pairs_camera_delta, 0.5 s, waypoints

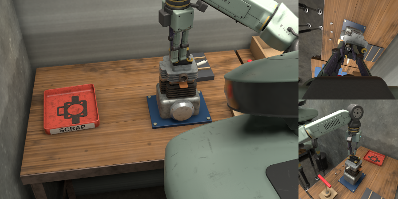R 74 -132 1050, 1 75 67, -41 -60 68, 20. Base. Camera 846, -2 -75 -66

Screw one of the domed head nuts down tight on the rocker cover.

position x=-1 y=+1 z=+0 rotation rx=-1.1 ry=-46.9 rz=-42.1 | base forward=+0 left=+0 turn_left=+0.0
